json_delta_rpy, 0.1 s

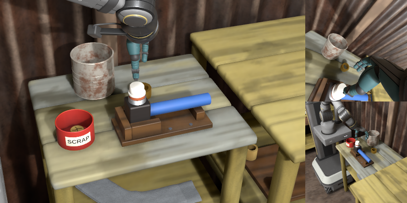R 482 87 147, 0 0 -100, 46 89 0, 56, tips 13 5 105, 20 74 105, 5 74 105. Base. Camera 214 -709 666, 29 76 -59, 94 -35 1

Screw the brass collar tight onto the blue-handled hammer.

{"arm": {"position": {"x": 7.9, "y": 17.2, "z": -12.0}, "grip": 0.71}}
